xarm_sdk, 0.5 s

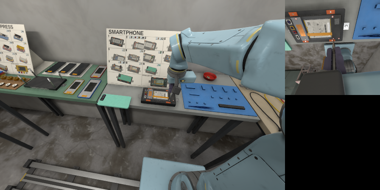R 383 115 98, 2 0 -100, 17 -99 1, 7. Base. Head 8 46. Camera 19 196 426, 69 10 -72, 14 -99 0
arm.set_servo_cartesian([383.5, 115.2, 98.4, 179.6, -0.9, 9.8])
arm.set_gripper_position(82)
base.move(0.0, 0.0, 0.0)
head.move(8.1, 46.0)

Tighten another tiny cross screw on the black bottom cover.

arm.set_servo_cartesian([386.8, 114.2, 93.4, 179.7, -0.8, -46.6])
arm.set_gripper_position(6)
base.move(0.0, -0.1, 0.0)
